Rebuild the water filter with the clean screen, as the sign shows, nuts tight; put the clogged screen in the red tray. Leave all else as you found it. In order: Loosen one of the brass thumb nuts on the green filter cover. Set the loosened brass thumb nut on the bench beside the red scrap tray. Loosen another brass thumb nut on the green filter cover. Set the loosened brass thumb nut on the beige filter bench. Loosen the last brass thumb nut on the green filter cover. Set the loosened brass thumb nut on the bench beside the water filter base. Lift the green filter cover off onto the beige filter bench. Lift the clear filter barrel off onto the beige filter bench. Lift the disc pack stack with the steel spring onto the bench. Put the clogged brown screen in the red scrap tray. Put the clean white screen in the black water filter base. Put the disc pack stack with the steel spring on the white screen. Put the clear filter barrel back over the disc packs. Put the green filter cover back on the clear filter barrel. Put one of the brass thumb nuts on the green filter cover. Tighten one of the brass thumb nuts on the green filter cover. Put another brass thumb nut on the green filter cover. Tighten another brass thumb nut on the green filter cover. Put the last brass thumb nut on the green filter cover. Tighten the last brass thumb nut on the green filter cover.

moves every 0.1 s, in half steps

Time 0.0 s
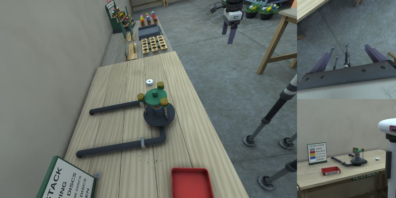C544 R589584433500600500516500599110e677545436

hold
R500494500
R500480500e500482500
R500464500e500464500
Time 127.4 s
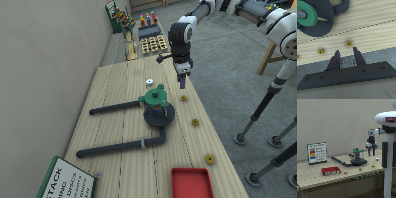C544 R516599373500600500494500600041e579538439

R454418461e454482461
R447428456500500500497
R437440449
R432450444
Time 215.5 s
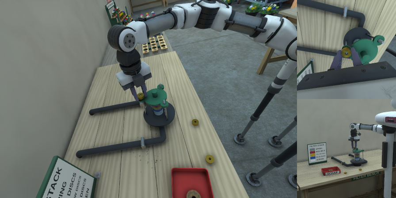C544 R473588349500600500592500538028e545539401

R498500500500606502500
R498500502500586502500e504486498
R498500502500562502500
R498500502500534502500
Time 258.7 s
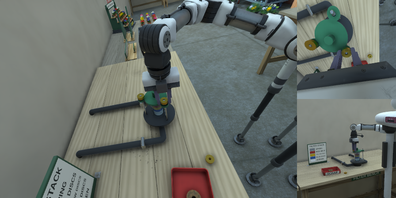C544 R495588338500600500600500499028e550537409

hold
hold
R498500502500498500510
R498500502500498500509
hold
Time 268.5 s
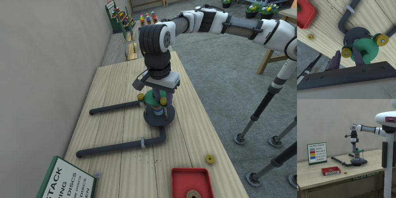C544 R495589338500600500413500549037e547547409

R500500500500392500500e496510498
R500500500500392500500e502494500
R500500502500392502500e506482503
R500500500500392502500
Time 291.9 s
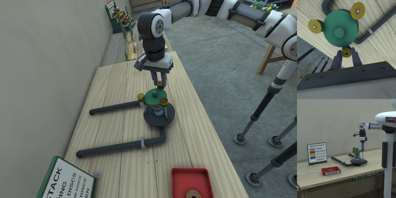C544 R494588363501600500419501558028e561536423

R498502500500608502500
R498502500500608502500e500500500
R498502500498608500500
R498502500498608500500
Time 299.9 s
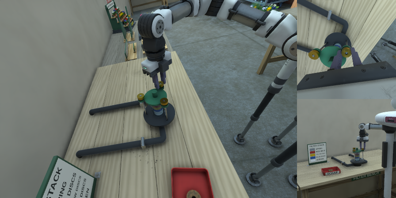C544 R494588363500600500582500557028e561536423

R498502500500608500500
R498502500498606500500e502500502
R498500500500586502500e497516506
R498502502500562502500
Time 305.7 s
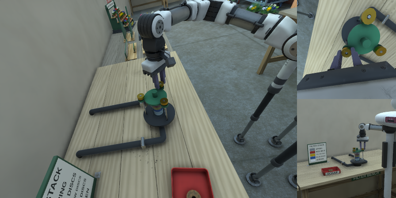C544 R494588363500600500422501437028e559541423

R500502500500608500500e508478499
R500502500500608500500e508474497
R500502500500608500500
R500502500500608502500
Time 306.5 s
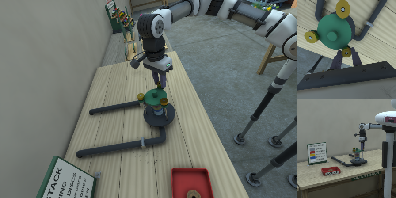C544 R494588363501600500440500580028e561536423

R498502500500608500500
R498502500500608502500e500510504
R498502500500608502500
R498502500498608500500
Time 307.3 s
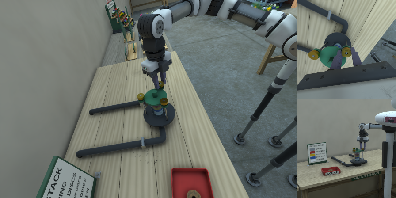C544 R494588363500600500582500557028e561536423

R498502500500608502500
R498502500498606502500
R498502500498586502500e508480497
R498502500500562500500
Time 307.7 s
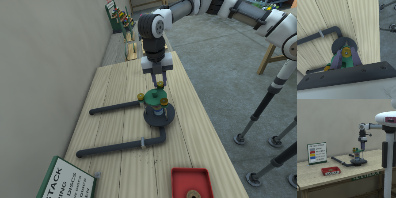C544 R494588363500600500600500492028e561534422

R498502500500534500500
hold
hold
R500500500500500500500
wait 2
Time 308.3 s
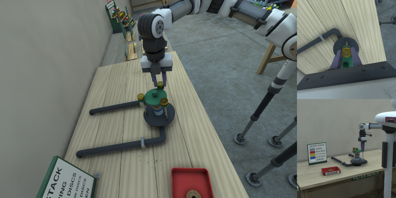C544 R494588363500600500598500481028e562533422

hold
R500500500500500500510
R500500500500500500509
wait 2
R500500500500498500500
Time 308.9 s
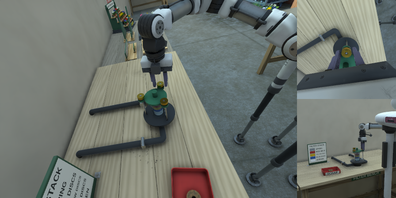C544 R494588363500600500598500481037e562533422

R500500500500480500500
R498502500500458500500
R500502500500430500500e495518506
R500500500500408500500
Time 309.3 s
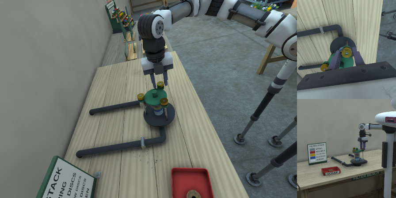C544 R494588363500600500598500520037e561536423

R500500500500396502500e493524505
R500502500500392500500
R500500500502392500500e494522503
R500500500502392500500
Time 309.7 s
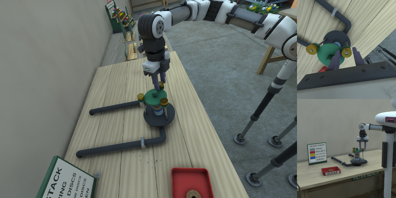C544 R494588363500600500554500584037e559541424

R500500500500392500500e494520501
R500500500500392500500
R500500500500392500500e492520499
R500500500502392500500
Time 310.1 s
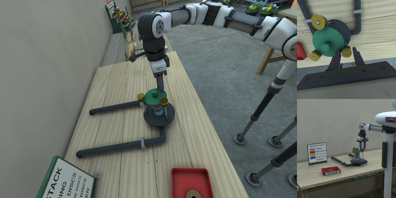C544 R494588363500600500476501597037e558546424

R500500500502392500500e496512500
R500500500500392500500
R500500500500392500500e504488500
R500500500502392500500e504482498
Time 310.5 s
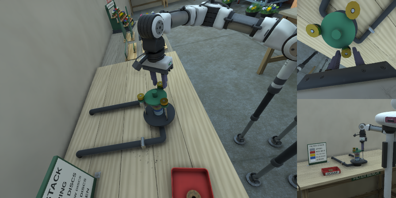C544 R494588363500600500413500550037e557548424

R500498500502392500500
R500500500500392500500e496512500
R500502500500392500500e504488500
R500500500500392500500e504488500
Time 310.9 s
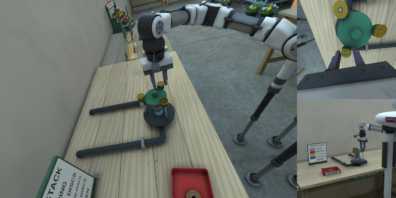C544 R494588363500600500404500472037e557547424

R500498500502392500500
R500502500500392500500e496518502
R500502500500392500500e504494502
R500500500500392502500e506482501
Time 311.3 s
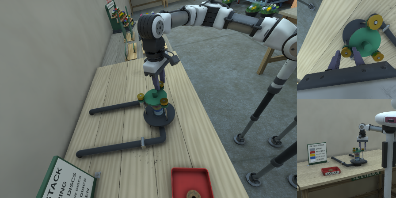C544 R494589363500600500453500412037e557547424

R500498500502392500500
R500500500502394500500e496514500
R500500500500410500500
R500500500500434500500
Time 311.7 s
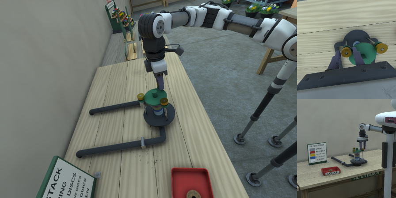C544 R494588363500600500523500403037e557549424

R500500500500462500500
hold
R500500500500498500500
R500500500500500500463
hold
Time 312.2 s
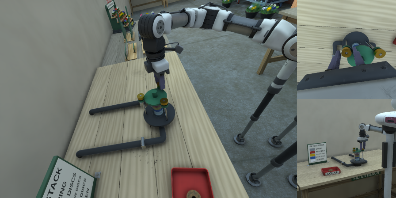C544 R494588363500600500533500406037e557550424

hold
hold
hold
hold
R500500500500502500500
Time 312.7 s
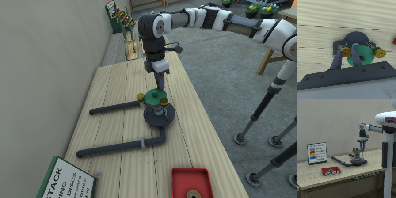C544 R494588363500600500533500406028e557550424

R500500500500518500500e502492500
R500500500500540500500
R500500500500568500500e504486500
R500500500500594500500
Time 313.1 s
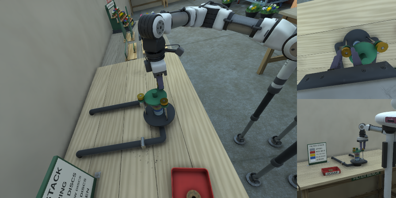C544 R494588363500600500505500400028e557548424

R500500500498606500500e506482501
R500500500498608500500
R500500500498608500500e506478499
R500500500498608500500
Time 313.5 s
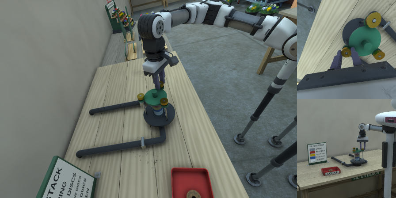C544 R494588363500600501432501427028e558544424

R500500498498608500500e508478499
R500500498500608500500
R500500498500608500500e508474497
R500500498500608502500
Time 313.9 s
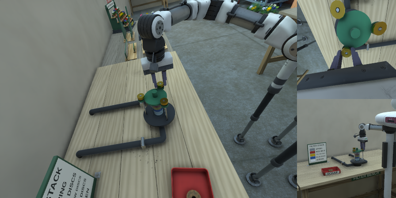C544 R494588363501600500400501498028e560539423

R500500498500608502500e508474497
R498500498498608500500
R498500498498608500500e502502502
R498500498500608502500
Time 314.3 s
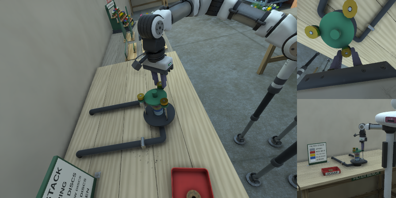C544 R494588363501600500429500571028e561536423

R498500498500608502500e498508502
R498500498500608502500
R498500500500608502500
R498500500500608502500e500502502
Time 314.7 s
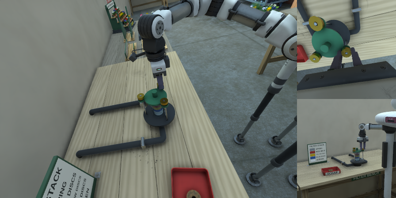C544 R494588363501600500502500600028e561536423

R498500500500608502500
R498500500498608502500
R498500500498608502500e500506502
R498500500500608502500
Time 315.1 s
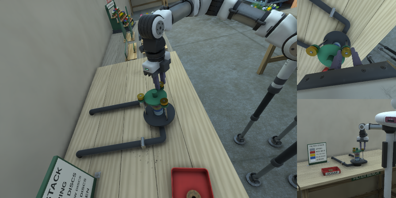C544 R494589363500600500573500568028e561536423

R498500500500608500500
R498500500498606502500e500508504
R498500502500590502500
R498500502500568500500
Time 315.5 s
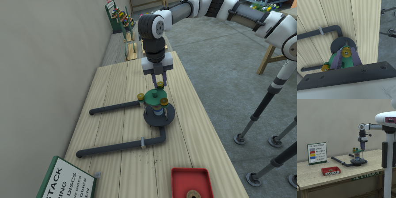C544 R494589363500600500600500500028e560537423

R498500502500540500500
hold
hold
R500500500500500500500
hold
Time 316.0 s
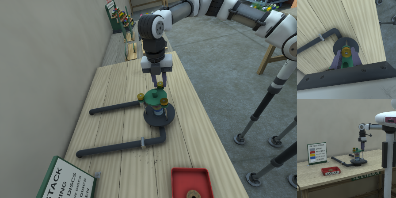C544 R494589363500600500598500481028e561536423

hold
hold
R500500500500500500510
R500500500500500500509
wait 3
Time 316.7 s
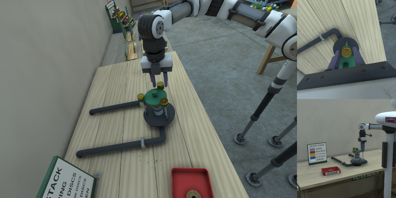C544 R494589363500600500598500481038e561536423

R500500500500486500500
R500500502500464500500
R500500502500436500500
R500500500500410500500e495520506
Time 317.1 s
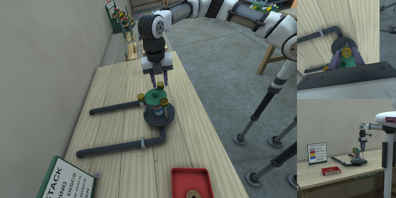C544 R494589363500600500600500508037e560539423

R498500498500396500500
R500500500500392500500e496520504
R500502502500392500500
R500500500502392500500
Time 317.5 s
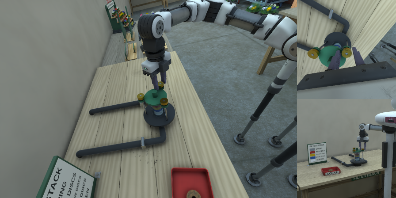C544 R494589363500600499565500576037e559543424

R500500500502392500500e496516502
R500500500500392500500
R500500500500392500500
R500500500500392500500e494518499
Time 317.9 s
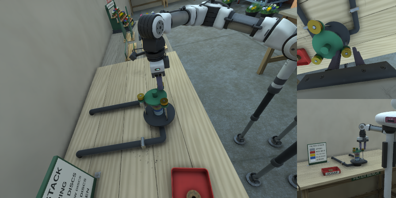C544 R494589363500600500490500599037e557548424

R500500500502392500500e502494500
R500500500502392500500e504484498
R500500500500392500500e502494500
R500500500500392500500
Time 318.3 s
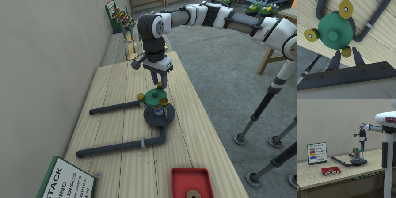C544 R494589363500600500421500562037e557547424

R500500500500392500500e500500500
R500500498500392500500e502488498
R500498500502394500500e502494500
R500500500502392500500
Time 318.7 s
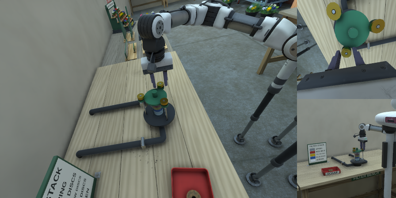C544 R494588363500600500401500486037e557547424

R500502500500392500500e496512500
R500502500500392500500e506486501
R500500502500392500500e504488500
R500498500500392500500e498504500
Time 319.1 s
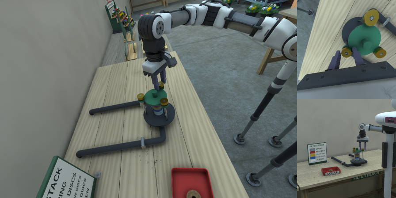C544 R494589363500600500441501419037e557547424

R500500500500392500500
R500500500500392502500e502492500
R500500500500406502500e506480501
R500498500502428500500
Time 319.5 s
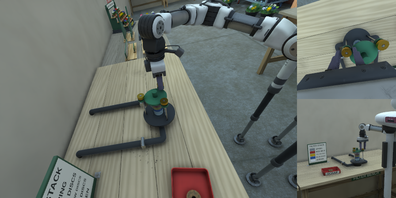C544 R494589363500600500514500401037e558546424

R500500500500456500500
R500502500500482500500
hold
R500500500500500500463
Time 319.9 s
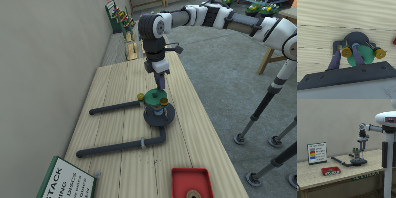C544 R494589363500600500534500406037e557548424

hold
hold
hold
hold
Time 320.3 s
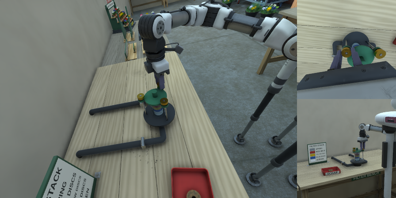C544 R494589363500600500534500406028e557548424

R500500500500514500500
R500500500500534500500e502488498
R500500500500560500500
R500500500500586500500e504482498
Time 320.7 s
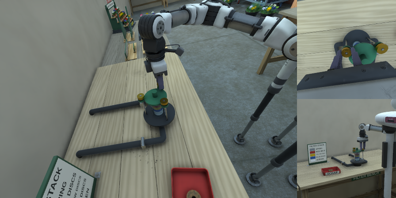C544 R494589363500600500509500400028e558546424

R500500500500600500500
R500500500500602500500e506476497
R500500500498602500500
R500500500498602500500e506478497
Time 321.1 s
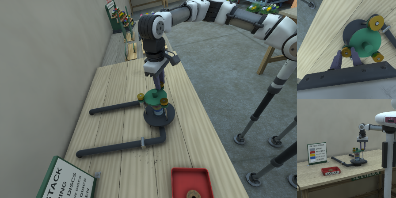C544 R494589363500600501439501421028e559542423

R500500500498604500500
R500500500500604500500e506478497
R500500500500602500500
R500500498500602500500
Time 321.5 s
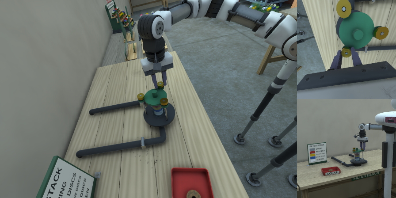C544 R494589363501600501401501485028e560537423

R500500498498604500500e502498500
R498500498498604502500
R498500500500602500500
R498500500500602500500e498506502
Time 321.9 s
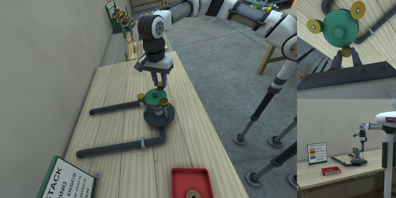C544 R494589363501600500419500558028e561536422

R498500500500604502500
R498500500500604502500
R498500500500602502500e500504502
R498500500500602502500
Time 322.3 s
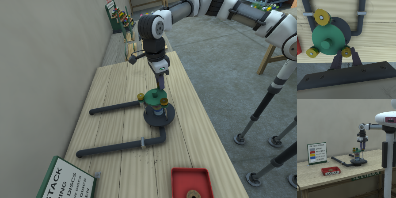C544 R494589363501600500482500598028e561537423

R498500500500604500500
R498500500500604500500e500504502
R498500500500590502500
R498500500500568502500
